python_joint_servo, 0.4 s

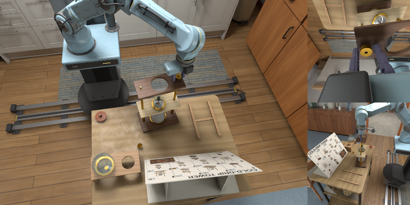R joints -47 48 -2 54 -27 94 3, 508 471 1068, -1 0 -100, 24 -97 0, 33. Torso joints 530. Base. Camera 1002 275 1742, -49 8 -87, 15 99 0
arm.servo_j([-0.825, 0.832, -0.034, 0.938, -0.466, 1.647, 0.054])
arm.gripper.move(0.033)
torso.move(0.530)
base.move(0.000, 0.000, 0.000)

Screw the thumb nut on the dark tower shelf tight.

arm.servo_j([-0.740, 0.791, 0.159, 1.026, -0.593, 1.598, -0.748])
